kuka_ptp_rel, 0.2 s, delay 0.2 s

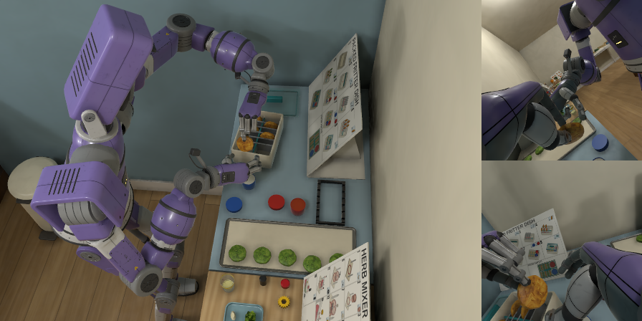R joints 26 13 -51 129 -6 -62 92, 379 124 164, 19 83 -52, 98 -21 2, 62, tips 15 8 124, 23 86 125, 6 85 125, -10 40 66. L joints 87 67 -84 94 150 -73 -94, 384 189 197, -10 -47 -88, 19 86 -48, 1, tips 15 -36 125, 16 -60 125, 7 -43 70, -10 -41 62. Torso joints 504. Base. Camera 512 -770 1395, -9 58 -81, 100 5 -8

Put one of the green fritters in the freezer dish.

R: PTP_REL {A1 5.81, A2 3.45, A3 2.16, A4 -4.24, A5 7.91, A6 -2.13, A7 -4.65}
R: GRIP(62.6)
L: PTP_REL {A1 0.92, A2 2.34, A3 -1.12, A4 1.51, A5 -10.30, A6 -0.17, A7 1.95}
L: GRIP(0.0)
